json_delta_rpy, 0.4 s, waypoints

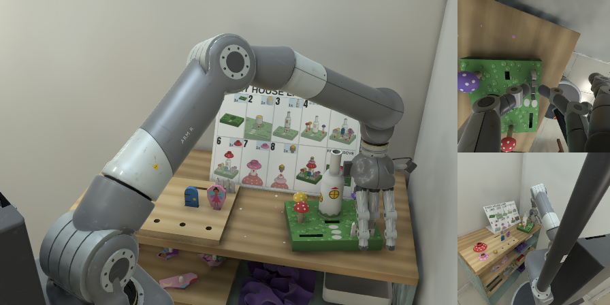R 708 -88 86, -5 -6 -100, -65 -75 8, 14, tips 0 -19 176, 30 103 172, 0 18 178, -30 103 172. Camera -173 -591 828, 57 65 -50, 75 -66 0

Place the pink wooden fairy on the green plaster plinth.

{"arm": {"position": {"x": -44.1, "y": 13.3, "z": 48.7}, "rotation": {"roll": 0.4, "pitch": 0.5, "yaw": 19.7}, "grip": 0.11, "thumb": {"thumb_x": 0.0, "thumb_y": -1.8, "thumb_z": 0.0}, "index": {"index_x": 0.0, "index_y": 20.7, "index_z": -14.5}, "middle": {"middle_x": 0.0, "middle_y": 0.8, "middle_z": 0.0}, "ring": {"ring_x": 0.0, "ring_y": 20.4, "ring_z": -14.4}}}
